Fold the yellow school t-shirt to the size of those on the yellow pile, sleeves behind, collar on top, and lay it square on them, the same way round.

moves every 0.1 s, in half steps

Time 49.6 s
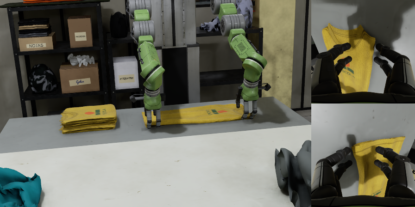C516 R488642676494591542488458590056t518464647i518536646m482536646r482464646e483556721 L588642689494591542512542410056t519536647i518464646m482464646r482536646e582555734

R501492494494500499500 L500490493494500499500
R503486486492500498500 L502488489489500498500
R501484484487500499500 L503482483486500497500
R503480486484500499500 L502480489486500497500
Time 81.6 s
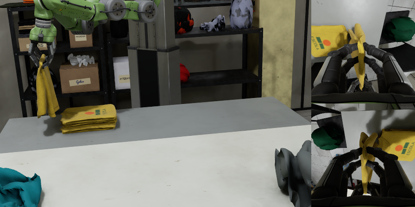C516 R374576704480598492597521515002t517495646i518513646m482511646r482492646e408551774 L379576670478598502403479484002t520503646i518485646m482487647r482505646e451529718

R493518497499498506500e498508497 L495518496499500506500e499514496
R496518498 L497520499499500506500
R500522500498500504500m500455465 L500522500499500506500
R504524502 L503524501
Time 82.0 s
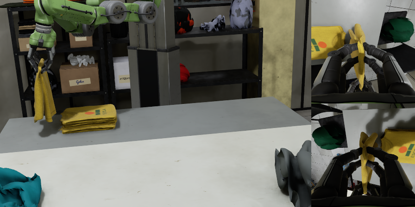C516 R373581703477597491596524516002t517495646i518513646m482511646r482492646e408553775 L378581669475597502404475484002t520503646i518485646m482487647r482505646e452533718

R507528503499500503500 L508528502
R509526503 L511528502
R512522504 L512522504499502503500
R512514504499500503500 L512514504
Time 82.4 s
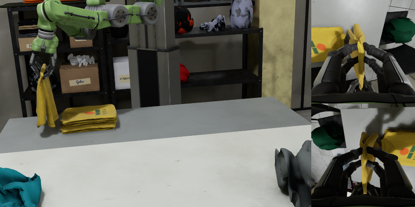C516 R374587703476597491595525516002t517495646i518513646m482511646r482492646e409557776 L380587669474596502405474484002t520503646i518485646m482487647r482505646e454537719

R518508505 L518508505
R523504506 L525502505498500501500
R532500507 L532500507
R537500508498502501500 L537500508
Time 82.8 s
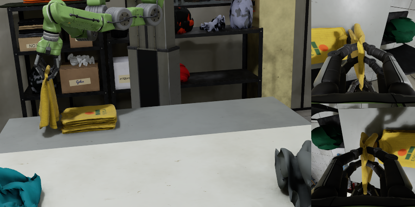C516 R379588704475596491595526516002t517495646i518513646m482511646r482492646e412559778 L384588670473596501405473484002t520503646i518485646m482487647r482505646e458540721

R541500511 L540500509501500502500
R541500511 L543500509
R543500509 L543502509
R542500508501500502500 L542502508
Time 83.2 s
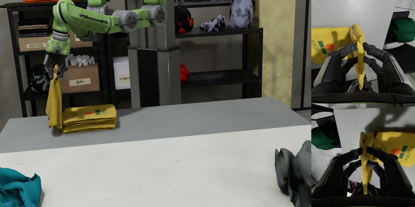C516 R387588705474596491595527516002t517495646i518513646m482511646r482492646e415560781 L393589671472596501405472484002t520503646i518485646m482487647r482505646e464544724

R540504509 L540502509
R537504508 L537504508498500501500
R534506508 L534506508
R534506508 L536508510
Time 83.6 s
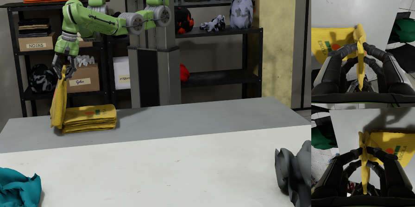C516 R395590707473596491595528516002t517495646i518513646m482511646r482492646e419561782 L401590672471596501405472484002t520503646i518485646m482487647r482505646e470547727

R536508510498500501500 L537508508501502502500
R536510510 L534510508
R533512509 L532510507
R526508506501502502500 L529510507
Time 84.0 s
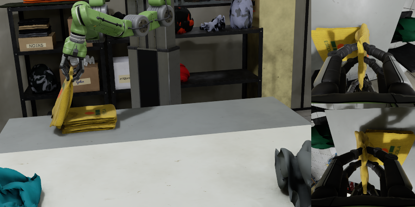C516 R402592708473596491594529516002t517495646i518513646m482511646r482492646e421563785 L408592674470595501406471484002t520503646i518485646m482487647r482505646e475550730

R521508505 L521508505
R515506504 L513506505
R508502504 L508502504
hold
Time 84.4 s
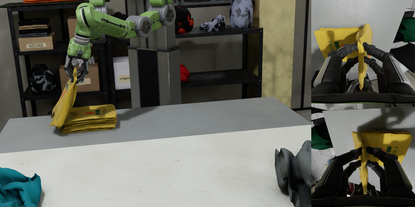C516 R406593708472596492594529516002t517495646i518513646m482511646r482492646e422563785 L411593674470595502406471484002t520503646i518485646m482487647r482505646e478551732

hold
hold
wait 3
R507502503497500499500 L504500502498500501500
R511504502 L508504502
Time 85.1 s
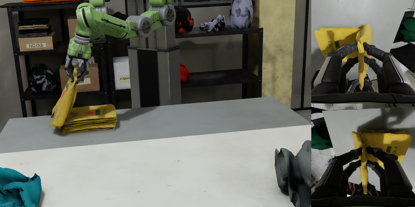C516 R406593708472596491594529516002t517495646i518513646m482511646r482492646e422564785 L412594674470595501406471484002t520503646i518485646m482487647r482505646e478551732

R516508506498500501500 L517508503
R522510507 L523512506499500503500
R527516508 L527516508
R532518507499500503500 L530518509
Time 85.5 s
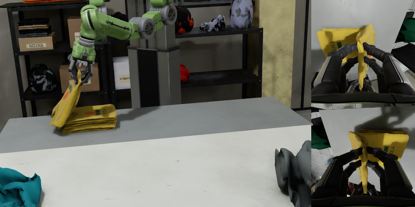C516 R410596709472595490594530516002t517495646i518513646m482511646r482492646e424565787 L416596675469595501406469484002t520503646i518485646m482487647r482505646e481554734

R532520507 L532520507
R532522507 L532522507498500501500
R529522507 L532522507499500503500
R530522509498500501500 L530524509
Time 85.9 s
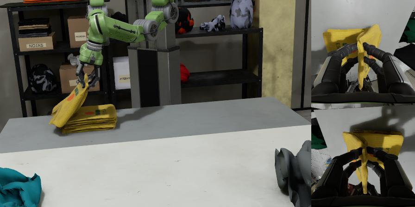C516 R417601710470595490594531516002t517495646i518513646m482511646r482492646e426568788 L423601676468595501407468484002t520503646i518486646m482487647r482505646e486557738

R530522509 L529524507
R529524507499500503500 L529526507498500501500
R527526508 L526524506
R526526506 L526526506499502503500
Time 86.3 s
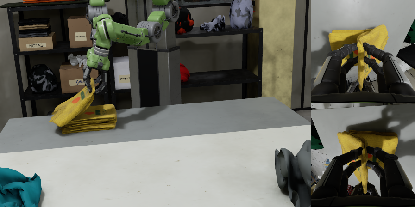C516 R423606711469594490593533516002t517495646i518513646m482511646r482492646e428570790 L428607677467594500407468484002t520503646i518486646m482487647r482505646e489559742

R526526506498500501500 L526526506
R525528507 L525528507499500503500
R525528507499502503500 L525528507
R523528506 L523528506499500503500e513502515
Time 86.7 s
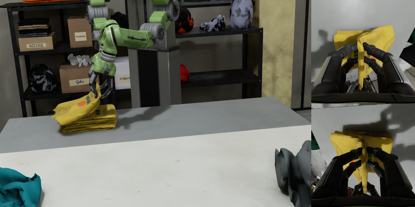C516 R428612712467594490593534515002t517495646i518513646m482511646r482492646e430572791 L434613678465594500407466484002t520503646i518486646m482488647r482505646e493562745

R523530506499500503500e503502501 L522530507e513504515
R522530507e502498503 L523530506497500502500e512518514
R522530507498500501500e502496503 L522530507e510532515
R520530508498500501500 L522530507499500503500
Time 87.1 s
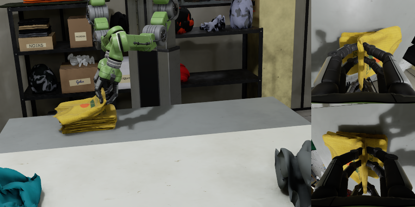C516 R433619713466593490592536515002t517495646i518513646m482511646r482492646e431572791 L439619679464593500408464484002t520503646i518486646m482488647r482505646e495565748

R520530508498500501500 L521532505
R521530505498500501500 L519532506
R517528503 L517528503498500501500
R515524504 L514522503
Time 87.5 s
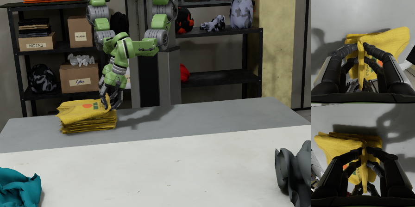C516 R437626713464593489592537515002t517495646i518513646m482511646r482492646e432574792 L443626679462593500409463484002t520503646i518486646m482488647r482505646e497571750

R509518506 L511516505
R505510504498500501500 L506510505
R502504503 L502506503
R502500503
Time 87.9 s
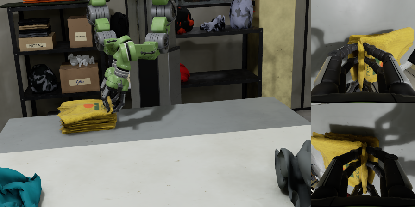C516 R439629714464593489591538515002t517495646i518513646m482511646r482492646e433574792 L444629680462593499409463484002t520503646i518486646m482488647r482505646e497574751

hold
hold
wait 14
R499500503502500499500 L502500503500502500500
R502502503 L505500504502502499500
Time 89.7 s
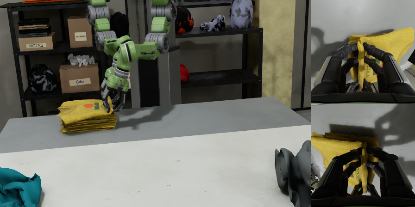C516 R439629714464593489591537515002t517495646i518513646m482511646r482492646e433574792 L444629680462593500409463484002t520503646i518485646m482488647r482505646e497574751

R502502503501502497500 L505502504501502497500
R502502503499502496500 L504502502499502496500
R502502503 L502502503
R503502505501500497500 L502500503501500497500
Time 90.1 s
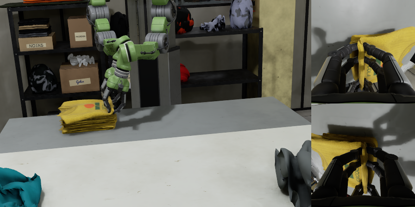C516 R439629714466594490592535515002t517495646i518513646m482511646r482492646e433574792 L445630680464593500408465485002t520503646i518485646m482488647r482505646e497574751

hold
L502500503
Le499522496
Re500498500 Le499522498
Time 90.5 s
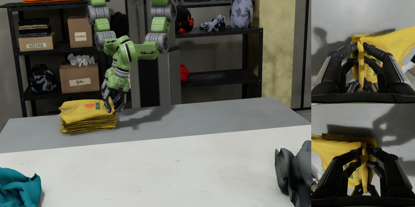C516 R440629714467594490593534516002t517495646i518513646m482511646r482492646e433574792 L445630680465594501407465485002t520503646i518485646m482487647r482505646e497574751

hold
hold
hold
hold
R501500502502500499500t502532477i500455467m500456466r500544465 L501500502t498469477i500546467m500546465r500457464
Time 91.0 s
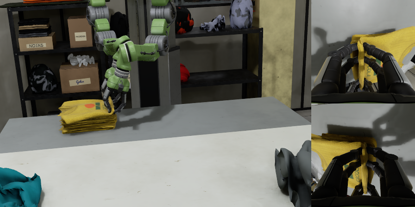C516 R440629714467594490593534515002t517495646i518513646m482511646r482492646e433574792 L445630680465594501407465485002t520503646i518485646m482487647r482505646e497577751

Rt502519487i500468480m500469480r500530479 L502500499501500497500t498482488i500534480m500534479r500471479
R501498502t502491498i500498496m500500496r500498496 Lt498511499i500504496m500502496r500503496
R502498503t501470501i500522501m500524501r500474501 L501498502t498530501i500480500m500478500r500529500
Rt501468501i500528501m500529501r500469501 Lt499533501i500473501m500472501r500533501
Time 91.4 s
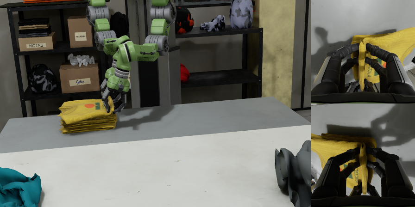C516 R440629714467594491593534516016t518483645i518515645m482515645r482486645e433574792 L446630680466594501407467484016t519516646i518484645m482484645r482513645e497577750

R501496502t500476501i500526502m500527501r500471501 L501496502t500526500i500473501m500473501r500530501
R501496502499500498500t500492500i500511500m500511500r500488500 L501496502t500509500i500489500m500489500r500512500
Ri500502500m500502500r500498500 L501496502i500498500m500498500r500502500
R499498503t500501500i500498500m500498500r500502500 L499496503499500498500i500503500m500503500r500497500
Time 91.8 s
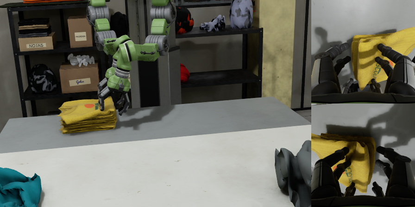C516 R441629714468594491593533516062t518461647i518539647m482539646r482460646e433574792 L446630680466594501407467484063t518540646i518461646m482461647r482539646e497576750

R501498502t500506499i500491499m500491499r500509499 L499496503t500492499i500512499m500512498r500488499
Rt500511499i500484498m500485498r500515498 Lt500486497i500520496m500520496r500480496
R502498503t500499500i500502500m500502500r500499500 L502496503t500488498i500516497r500484497
Rm500507501 Lt500492499i500509499m500509499r500491499
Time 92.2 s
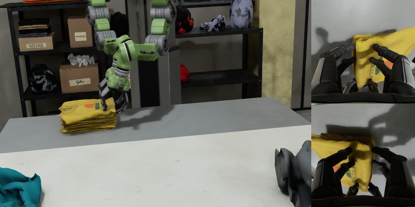C516 R441629714468594491593533516044t518468646i518529646m482529645r482471645e433574792 L446629680467594501407467485033t518527644i518478644m482478644r482522644e497576751

R501496502 Lt500509502i500486503m500486503r500514503
L501498502t500513502i500483503m500482503r500518503
R501498502501500497500
L501498502
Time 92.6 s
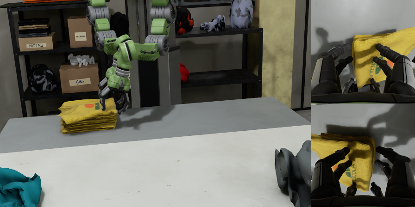C516 R441629714469594491593533516059t518462646i518537646m482537646r482463646e433574791 L447629680467594501407467485056t518537646i518465646m482465646r482536647e497576751

R501496502 L502496503501500497500r500502500
R502496503 L504496502
R505496504499500498500 L505496504501500497500
R508496504499500496500 L508494504501500497500
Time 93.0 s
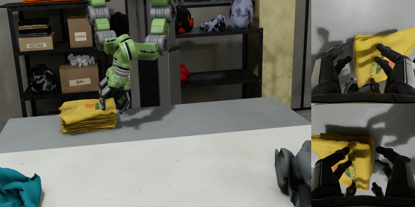C516 R442628714469595491594532516059t518462646i518537646m482538646r482463646e433574791 L448628680468595501406469484059t518538646i518463646m482463646r482537647e497576750

R512492504501500494500 L511492505501500494500
R515490504501500494500 L515490504500500493500
R515488504502500492500 L515488504500500493500
R513486505502500492500 L512484504500500493500
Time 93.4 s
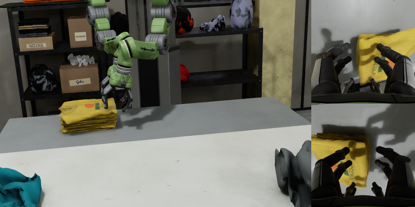C516 R445626714474596492595527516059t518462646i518537646m482538646r482463646e433573791 L451627680472596501405473484059t518538646i518463646m482462646r482537647e497575751

R508482504501500494500 L508482504501500494500
R504480502499500496500 L504480502501500494500
R501478502499500496500 L502478503501500494500
R499474503501500494500 L499474503501500494500
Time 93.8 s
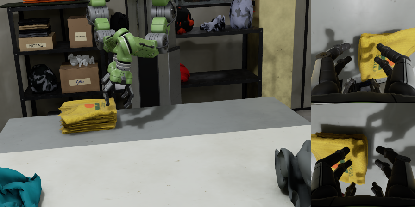C516 R446623715478597492596523516059t518462646i518537646m482538646r482463646e433572791 L452623680476597502404477484059t518538646i518463646m482462646r482537647e496574750

R499470503 L499470503
R499468503501500497500 L498468501501500497500
R499468503 L499468503501500497500
R498468501 L499468503
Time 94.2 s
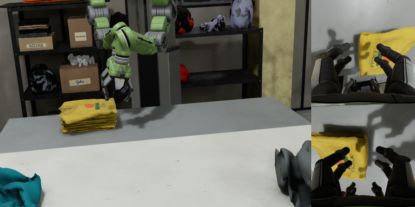C516 R446617715480598492596521516059t518462646i518537646m482538646r482463646e433570791 L452617680478598502404479484059t518538646i518463646m482462646r482537647e496572748

R498468501 L498466504
R497468502 L497466502
R495468503 L496468501
R494468502 L493468500
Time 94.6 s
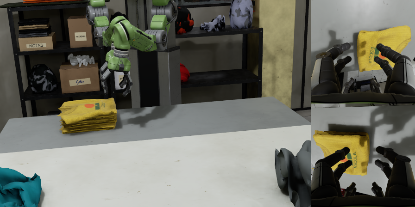C516 R446610715480598492596521516059t518462646i518538646m482538646r482463646e433568790 L451610680478598502404479484059t518538646i518463646m482462646r482537647e495569747

R491466501 L491468501
R490466500 L488466501
R487468499 L487466502
R486468500 L486466500
